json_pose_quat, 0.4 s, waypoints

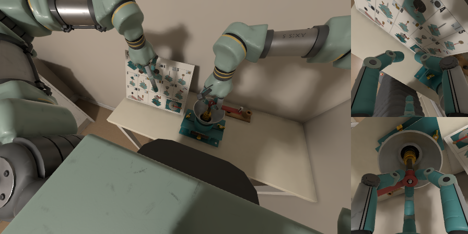R 435 0 248, 5 -3 -100, 85 52 3, 21, tips 0 -17 145, 16 10 145, -17 10 146. L 471 304 299, 31 6 -95, 90 -35 28, 78, tips 0 19 146, 17 -10 147, -90 -52 134. Base. Camera 91 28 637, 49 20 -85, 37 -93 0
{"right": {"position": [0.435, 0.000, 0.248], "rotation": [0.031, 0.488, 0.873, 0.000], "gripper": 0.021, "thumb": [0.000, -0.017, 0.145], "index": [0.016, 0.010, 0.145], "middle": [-0.017, 0.010, 0.146]}, "left": {"position": [0.471, 0.304, 0.299], "rotation": [0.067, 0.807, 0.568, 0.148], "gripper": 0.078, "thumb": [0.000, 0.019, 0.146], "index": [0.017, -0.010, 0.147], "middle": [-0.090, -0.052, 0.134]}, "base": [0.000, 0.000, 0.000]}

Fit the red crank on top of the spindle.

{"right": {"position": [0.435, 0.000, 0.238], "rotation": [0.031, 0.488, 0.872, -0.001], "gripper": 0.019, "thumb": [-0.001, 0.010, 0.129], "index": [-0.018, -0.009, 0.119], "middle": [0.020, -0.009, 0.115]}, "left": {"position": [0.471, 0.304, 0.300], "gripper": 0.079}}
